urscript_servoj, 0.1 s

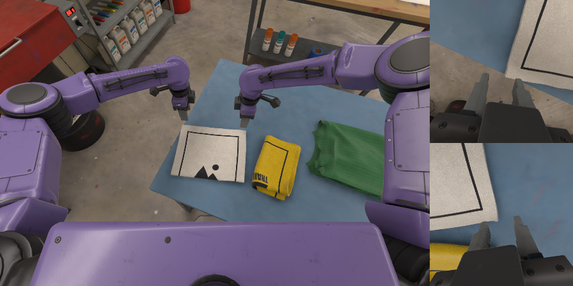R joints 109 17 42 87 -48 -60 -16, 530 -113 921, 0 0 -100, 100 -8 0, 40. L joints 86 27 75 78 -64 -87 -18, 560 117 926, 0 0 -100, -100 9 0, 41. Torso joints 841. Base. Head 0 63. Camera 112 0 1536, 45 0 -89, 0 -100 0
servoj([1.8951, 0.3035, 0.7401, 1.5147, -0.8420, -1.0521, -0.2835]) # right
rq_move(146) # right
servoj([1.5017, 0.4668, 1.3164, 1.3644, -1.1249, -1.5224, -0.3071]) # left
rq_move(145) # left
set_torso([0.841])
set_base([0.000, 0.000, 0.0000])
set_head([0.0005, 1.0996])

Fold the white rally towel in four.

servoj([1.8987, 0.3049, 0.7417, 1.5151, -0.8338, -1.0598, -0.2857]) # right
servoj([1.5069, 0.4684, 1.3156, 1.3672, -1.1189, -1.5267, -0.3059]) # left
